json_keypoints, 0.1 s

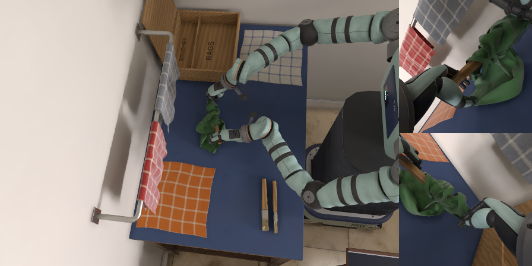R 652 -103 70, 0 0 -100, 98 17 0, 0, tips 10 48 102, 17 35 102, 0 48 108. L 634 56 39, 53 8 -84, -81 -23 -54, 30, tips 13 -18 104, 17 -60 105, 3 -60 105. Base. Camera 519 560 1364, 13 -37 -92, -99 -12 -9
{"right": {"points": [652.3, -102.8, 190.1, 642.4, -104.6, 70.1, 662.1, -101.1, 70.1], "thumb": [10.4, 47.6, 101.6], "index": [17.3, 34.6, 102.3], "middle": [0.1, 47.6, 108.3]}, "left": {"points": [570.1, 46.4, 140.2, 613.9, 50.3, 25.8, 654.3, 61.7, 52.4], "thumb": [12.9, -18.0, 104.3], "index": [17.5, -60.3, 105.1], "middle": [2.9, -60.3, 105.5]}, "base": [0.0, 0.0, 0.000]}

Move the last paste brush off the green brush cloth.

{"right": {"points": [652.3, -102.8, 190.2, 642.4, -104.8, 70.2, 662.1, -101.3, 70.2], "thumb": [16.4, 69.9, 87.8], "index": [14.9, 21.2, 94.1], "middle": [4.0, 30.4, 98.6]}, "left": {"points": [572.9, 42.4, 147.8, 611.9, 46.4, 31.7, 653.3, 57.8, 56.6], "thumb": [12.2, -18.4, 103.9], "index": [17.5, -60.2, 105.1], "middle": [3.0, -60.5, 105.5]}, "base": [0.0, 0.1, 0.000]}
